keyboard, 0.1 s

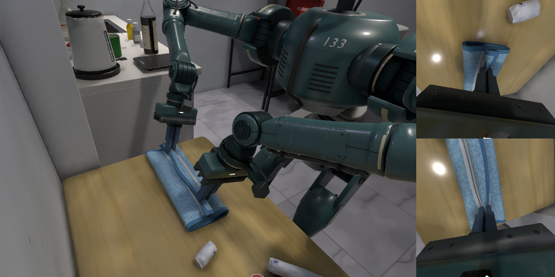R -93 425 559, -16 91 -38, -81 -34 -47, 4. L 7 423 381, -40 91 7, -82 -33 -47, 3. Base. Camera 475, 2 57 82, 100 -4 0

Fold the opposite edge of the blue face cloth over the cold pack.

R> x3 L> x2
